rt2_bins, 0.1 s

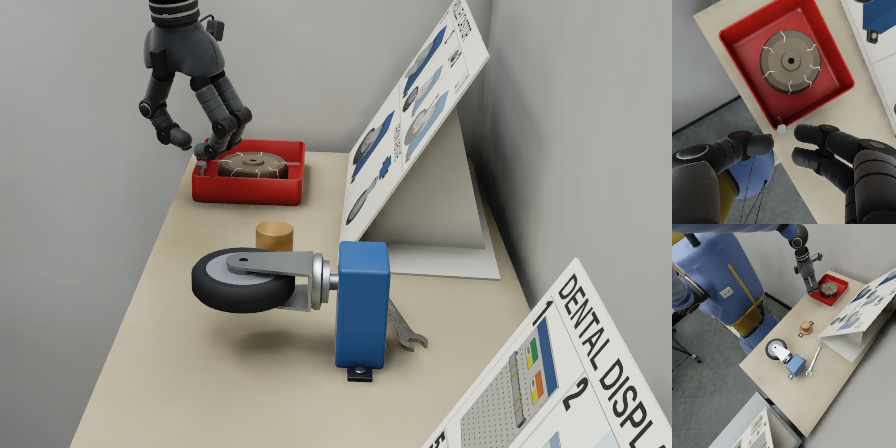R 516 251 78, 13 10 -99, 83 -56 5, 20, tips 0 -23 158, 15 20 159, -15 20 159. Base. Camera 655 -967 494, 4 92 -39, 100 -2 4

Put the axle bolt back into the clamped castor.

0 128 128 126 128 127 133 218 128 128 128 128 128 128 128 128 128 128 128 128
